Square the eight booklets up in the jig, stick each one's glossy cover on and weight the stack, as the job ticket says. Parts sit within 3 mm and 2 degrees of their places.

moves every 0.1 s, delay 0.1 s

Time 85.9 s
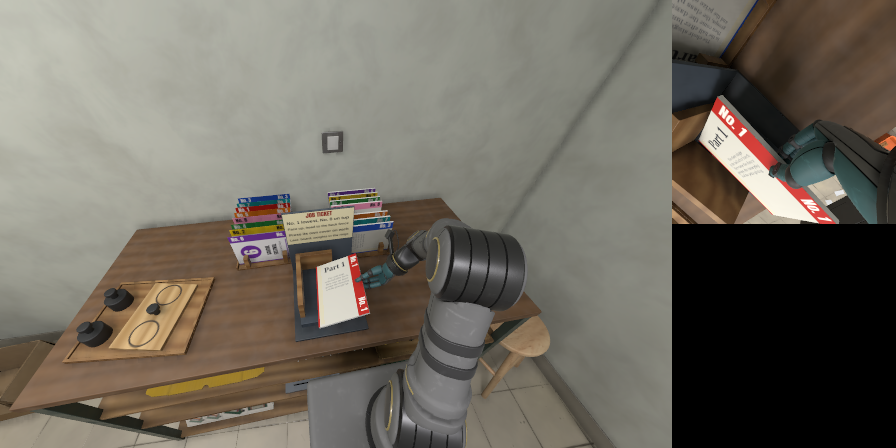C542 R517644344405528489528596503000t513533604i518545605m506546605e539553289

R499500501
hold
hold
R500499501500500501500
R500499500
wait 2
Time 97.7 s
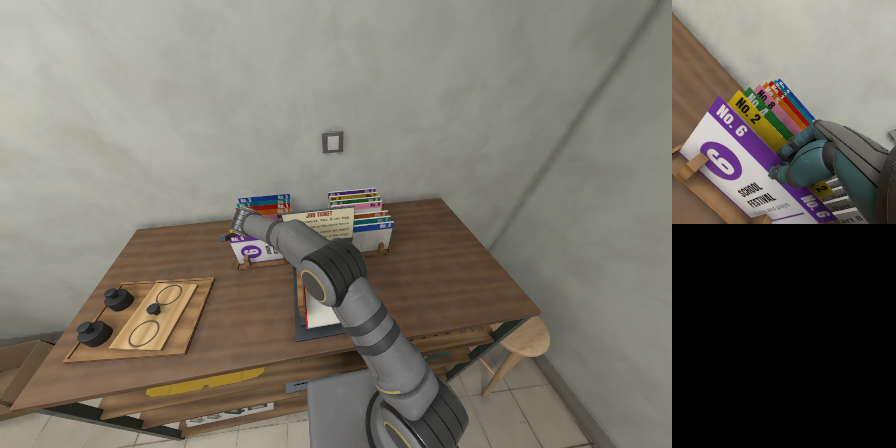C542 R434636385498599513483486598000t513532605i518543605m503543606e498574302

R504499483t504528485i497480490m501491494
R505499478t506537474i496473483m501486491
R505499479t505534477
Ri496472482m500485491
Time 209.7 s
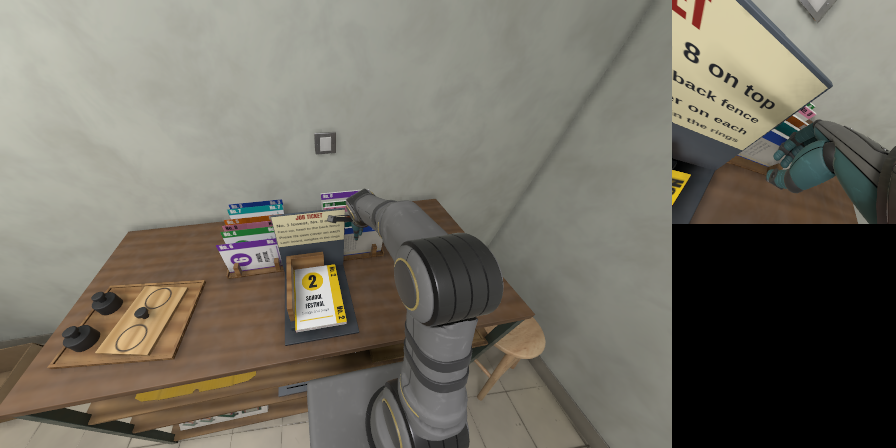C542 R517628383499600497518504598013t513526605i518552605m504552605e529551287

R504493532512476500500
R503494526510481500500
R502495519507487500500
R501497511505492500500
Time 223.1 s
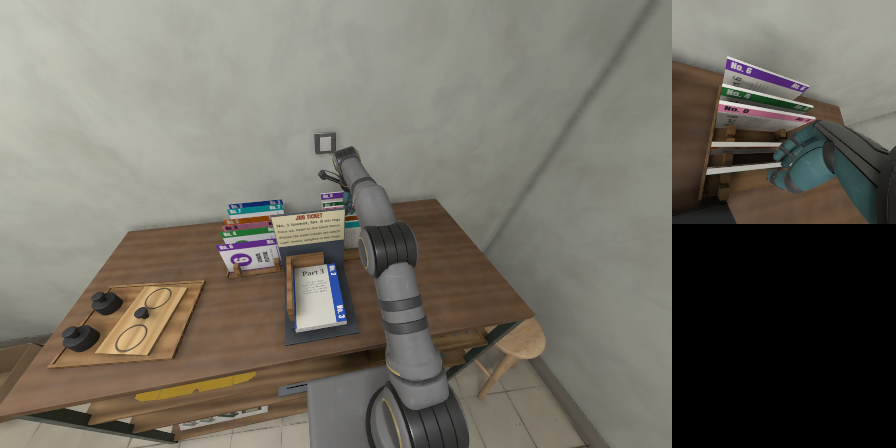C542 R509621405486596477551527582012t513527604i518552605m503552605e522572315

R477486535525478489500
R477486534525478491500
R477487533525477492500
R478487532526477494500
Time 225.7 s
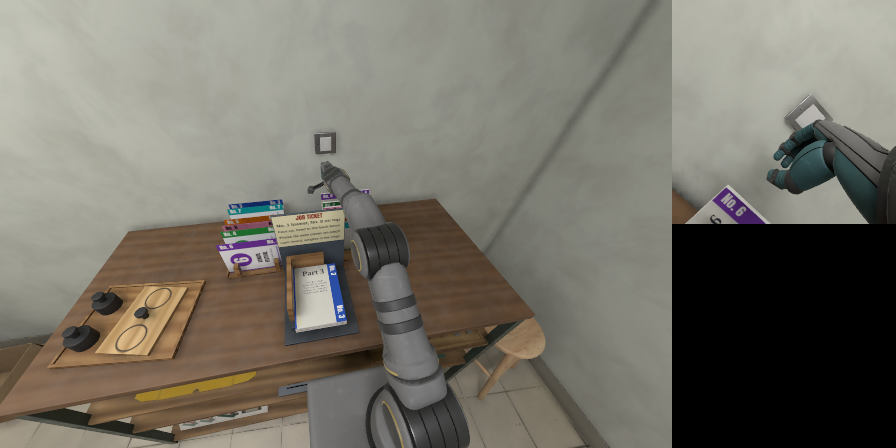C542 R489609438491584554487445583012t513527604i518552605m503552605e519574316

B500503500
B500511500
B500523500
B500535500
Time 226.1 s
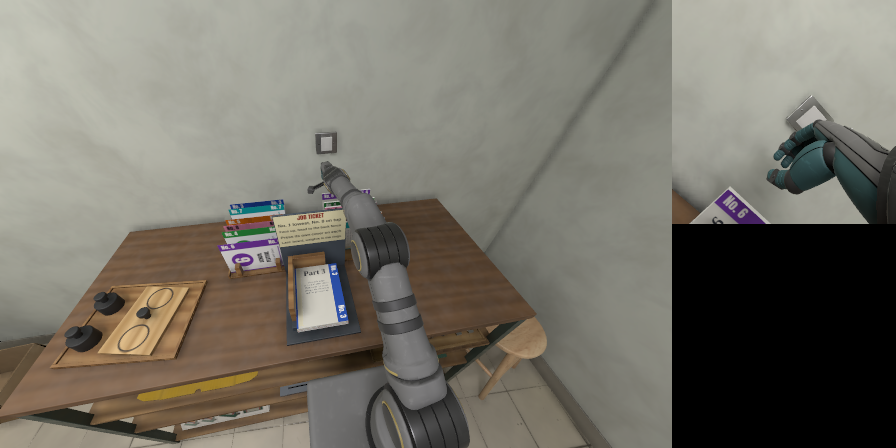C542 R488609438490584554487445583012t513527604i518552605m503552605e518574316

B500546500
B500554500
B500560500
B500564500
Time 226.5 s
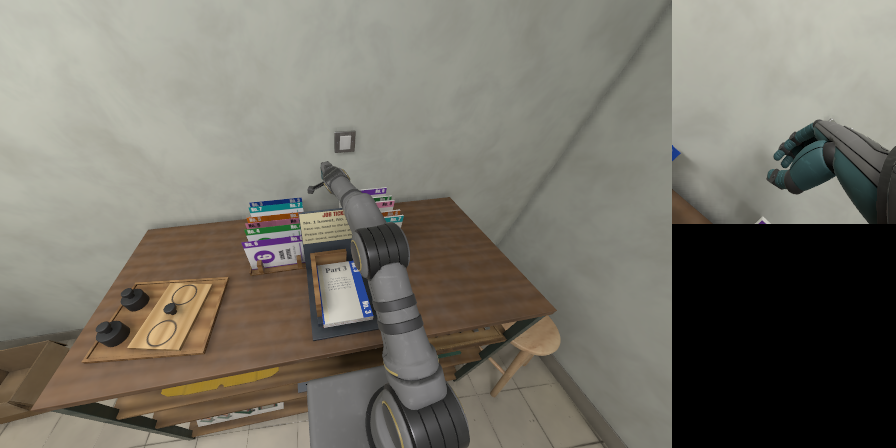C542 R482610436490584554486445582012t513527604i518552605m503552605e515574315

B500566500
B500565501
B500561501
R501499500 B500555500
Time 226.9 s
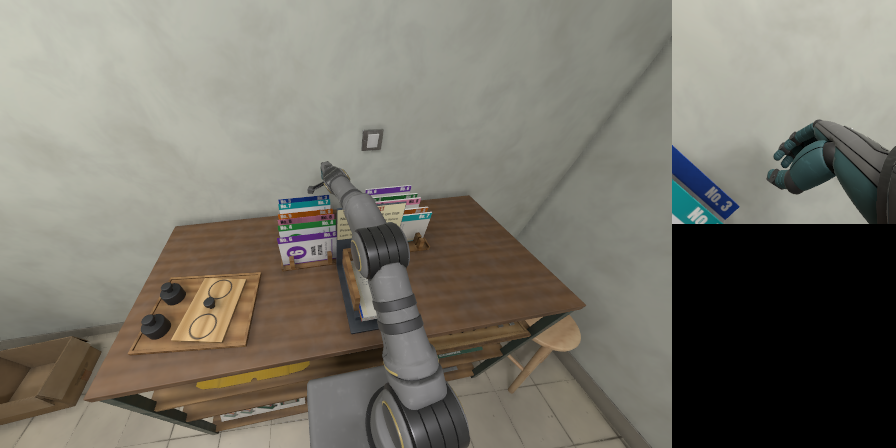C543 R488611431490584554485445582012t513527604i518552605m503552605e522576310

B500548500
B500539500
B500528500
B500515500
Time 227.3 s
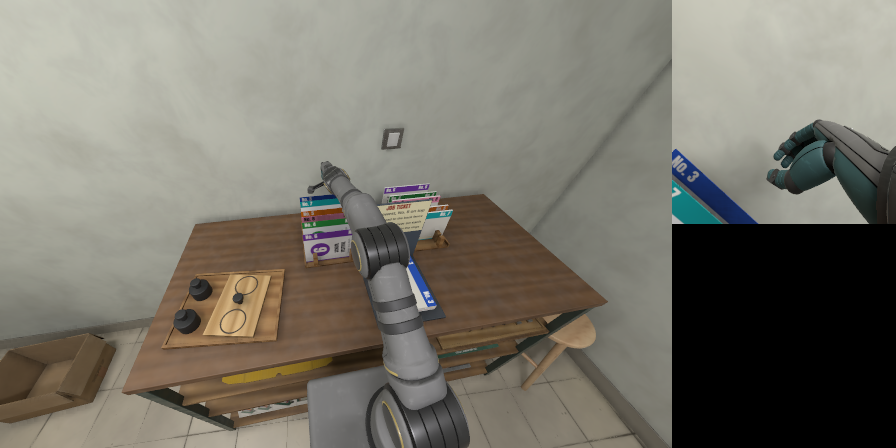C542 R486613437490584554485445582012t513527604i518552605m503552605e520578316

hold
hold
hold
hold
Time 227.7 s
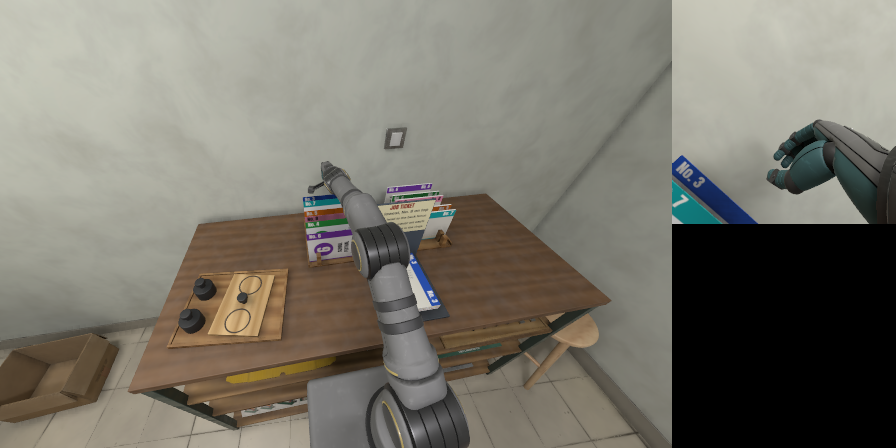C542 R490611439490584554486445582012t513527604i518552605m503552605e521575317

hold
hold
hold
R496500505497500499500
R495502510495501499500
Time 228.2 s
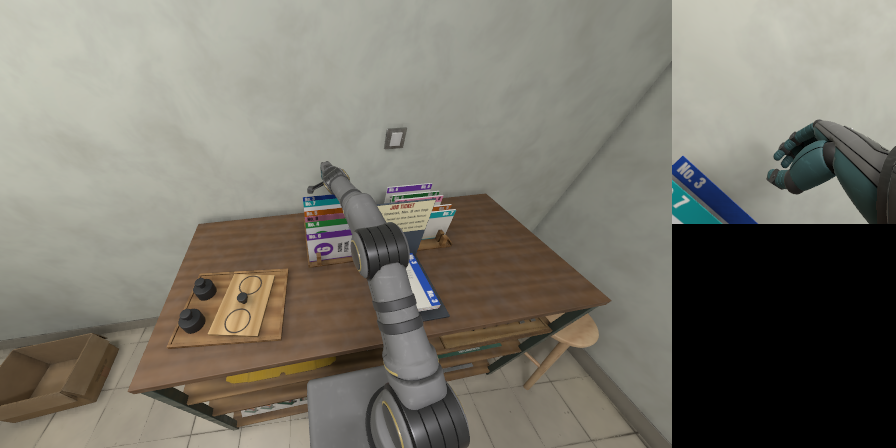C542 R490611439490584554486445582012t513527604i518552605m503552605e521575317

R495508512494501499500
R497517511495501500500
R497530511499500500500
R497540512502500501500
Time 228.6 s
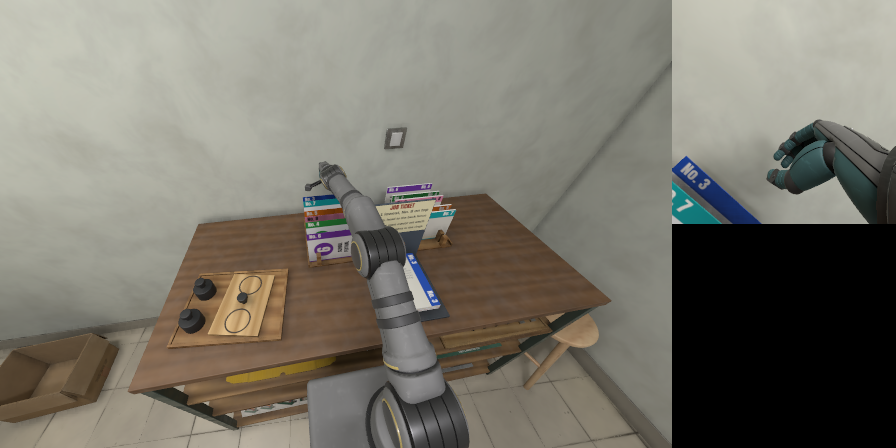C542 R488614442492587549486450586012t513527604i518552605m503552605e521582321

R498542511503499500500
R498539509
R500532506499499500500
R500528503496500500500
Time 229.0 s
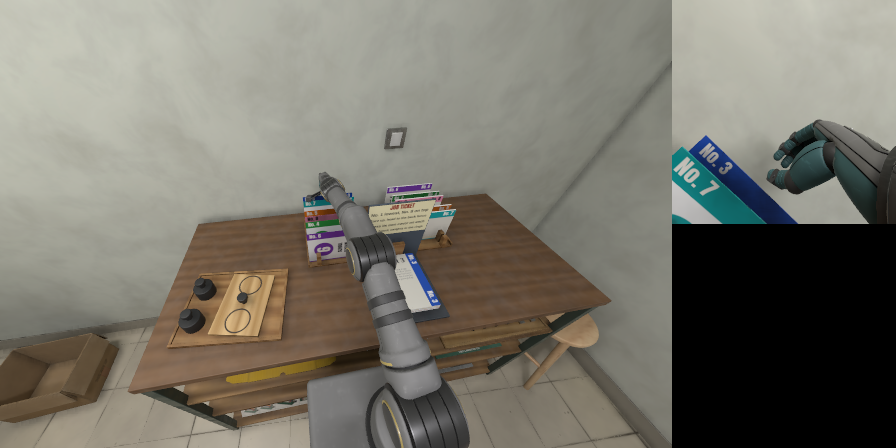C542 R487627445491586551485448584012t513527604i518552605m503552605e519589324

R501524501494500499500
R501521500494500499500
R501514500
hold
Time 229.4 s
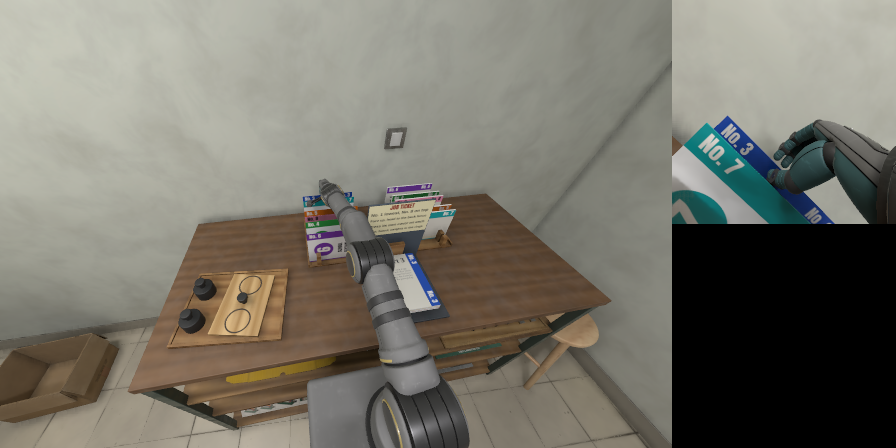C542 R487635446492589546485454587012t513527604i518552605m503552605e519595327

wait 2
Rt500498501
Rt500497501
Rt500500501i500499501m500498501
Rt500504500i500497500m500496500
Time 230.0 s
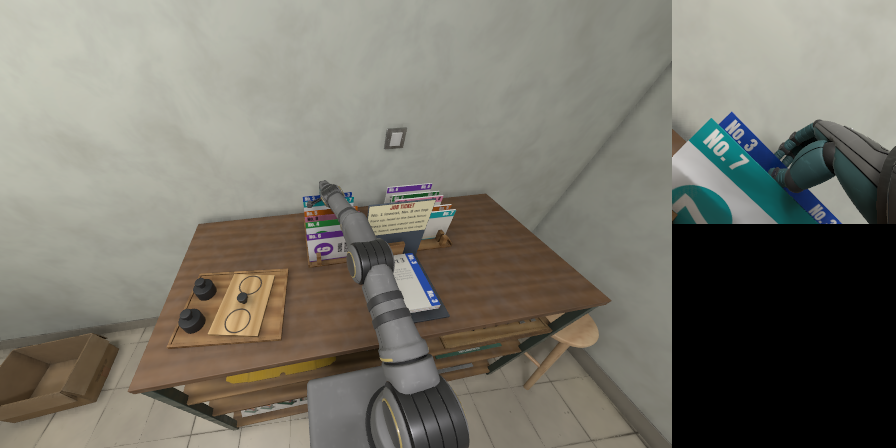C542 R487636446492589545485455588011t513529604i518552605m503552605e520596327

Ri500495500m500495500
Rt500505500i500494500m500494500
Rt500504500m500495500
Rt500504500i500495500m500495500
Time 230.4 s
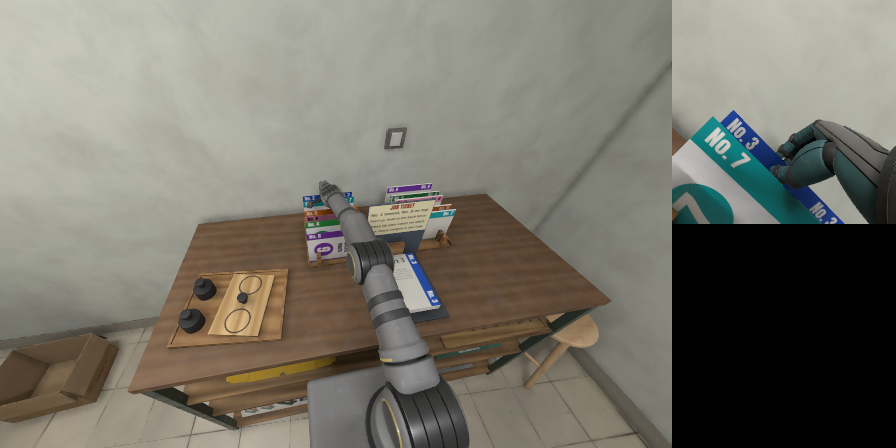C542 R487636446492589545485455588003t513532604i518548605m503547605e520596327

R500498500t501507497i499495498m501498498
R500489500503500501500t503522489i498485493m501493496
R500478500506500501500t505535478i498478486m501489493
R501462499510500502500t506536475i499476484m501487492
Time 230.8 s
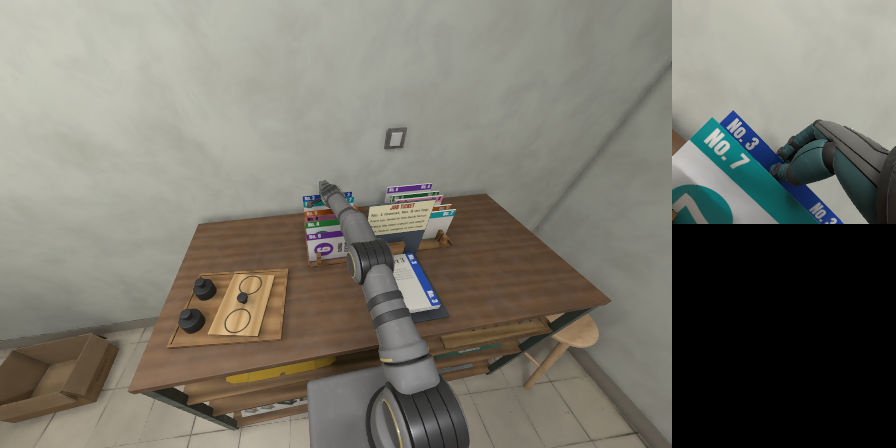C542 R487636446492589545485454588000t513535604i517544605m504545605e520596327

R502448498512500502500t507535476i500475484
R505435494510502502500t506533478i499475485m502486492
R509425490505503501500
R512420482500506500500
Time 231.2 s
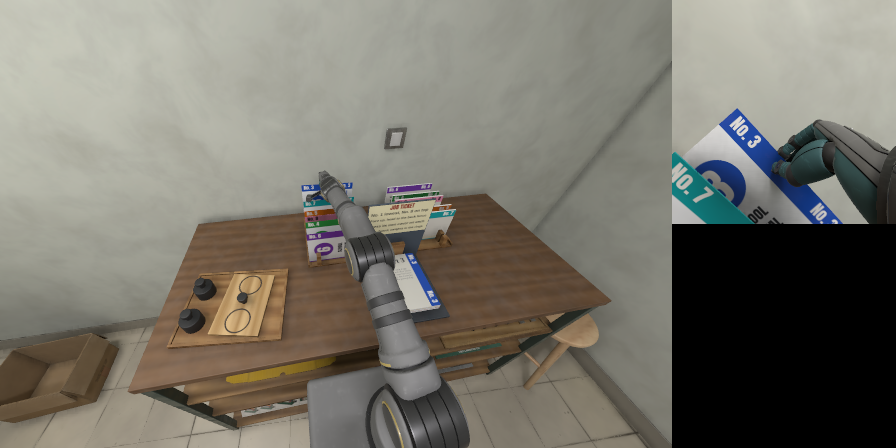C542 R487621445490583555486445582000t513537603i518544605m502544605e518587323

R513421475496509499500
R510433469492511499500
R506448465489512499500
R502465459485514500500
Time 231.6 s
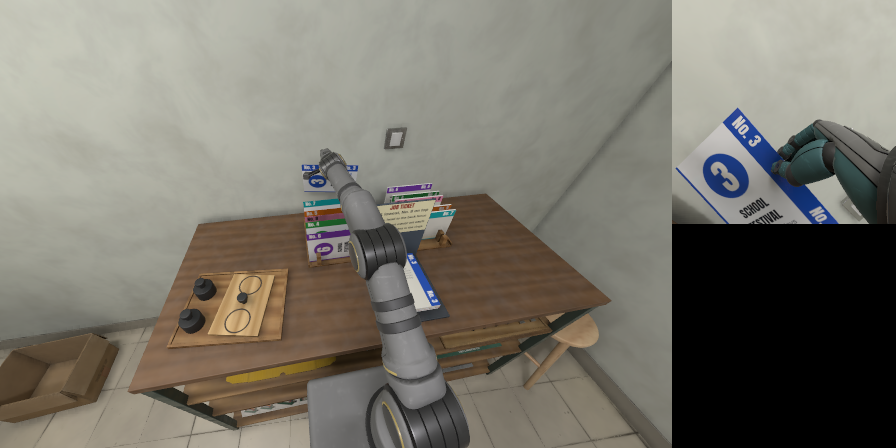C542 R491597439495584554493446584000t513537603i517544605m502544604e520575317

R498479453482516500500
R496492448478518502500
R496502445476520503500
R498510444474521504500
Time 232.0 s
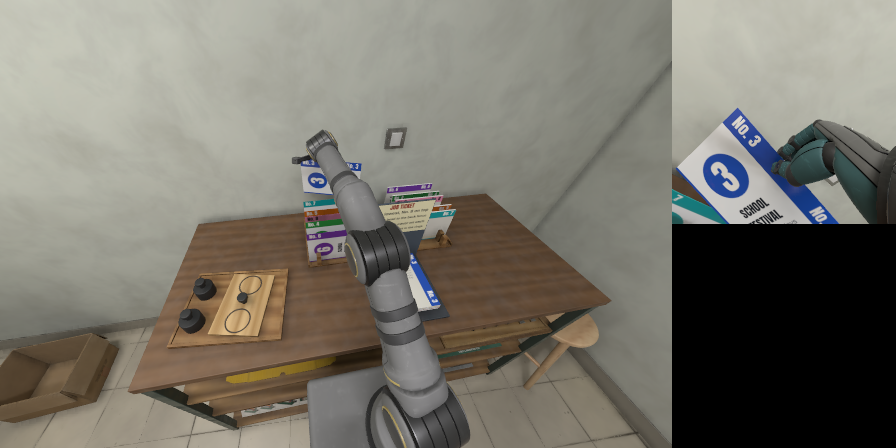C542 R491589424502592538507462592000t513537603i517544605m502544604e517569310

R501513445473521505500
R507515447473521507500
R512516450473521509500
R517518452473521511500
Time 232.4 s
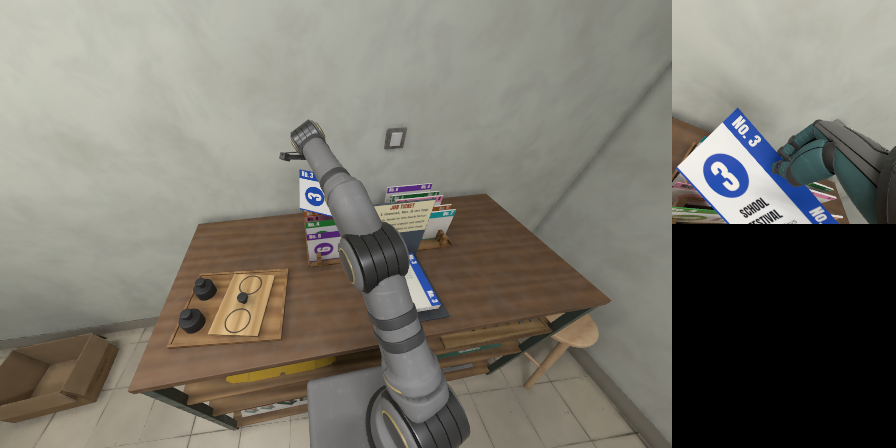C542 R491592406502599510530489595000t513537603i517544605m502544604e516566306

R521518454474521512500
R525520456475521513500
R528520457476521515500
R530522459476521516500e525487490
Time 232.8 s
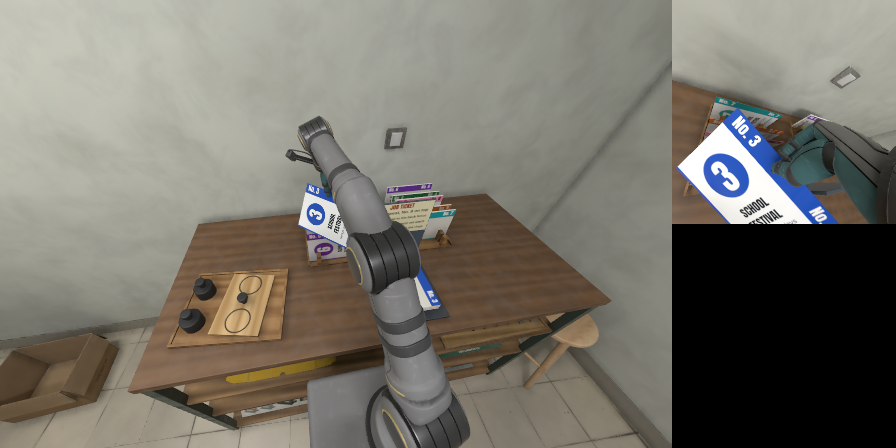C542 R496598391489598484550520584000t513537603i517544605m502544604e519563303

R532523460477521518500e526487489
R533524463478520519500
R535525465480520520500
R536526468481520521500
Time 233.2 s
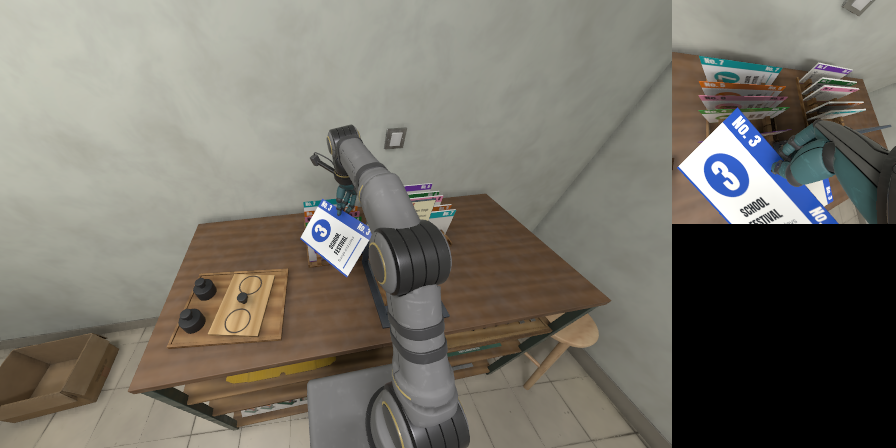C542 R505605377465587465560549563000t513537603i517544605m502544604e526559299

R537527470483520522500t504533478
R538528473484520523500
R539529475485520524500
R540531477486520525500
